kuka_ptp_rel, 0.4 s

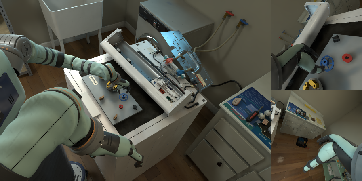R joints 119 67 -80 100 -117 100 -152, 469 -160 529, 0 0 -100, 100 0 0, 81, tips 13 -10 103, 18 89 104, 3 90 105. L joints 7 42 -9 103 45 -85 67, 445 398 63, -1 -1 -100, -92 -39 2, 22, tips 12 -15 104, 13 -63 105, 5 -37 62. Torso joints 434. Base. Camera 479 -320 969, 3 63 -77, 99 9 11

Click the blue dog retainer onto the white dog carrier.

L: PTP_REL {A1 0.28, A2 0.54, A3 -0.74, A4 -0.92, A5 0.36, A6 2.06, A7 -2.99}
L: GRIP(22.0)
